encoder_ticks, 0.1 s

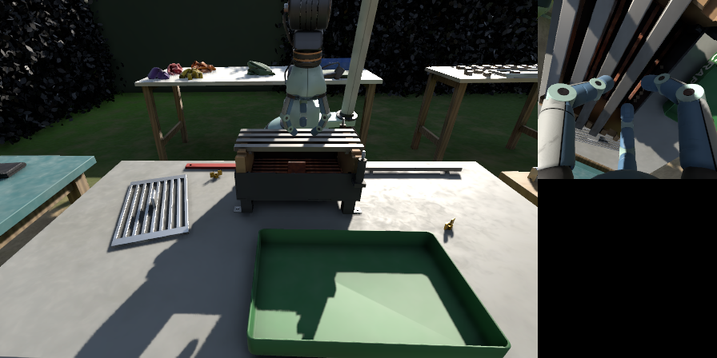R joints 13 2 106 3 69 -6, 358 -82 221, -15 3 -99, 98 -14 -15, 38, tips 0 -27 147, 24 14 147, -23 14 147. Torso joints 163. Base. Camera 996 -228 451, -86 8 -50, 10 99 -2
2199,2072,3256,2078,2838,1979,38,0,-27,147,24,14,147,-23,14,147,163,0,0,2048

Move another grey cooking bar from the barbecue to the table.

2211,2094,3265,2072,2805,1969,39,0,-27,147,24,14,147,-24,13,146,163,0,0,2048
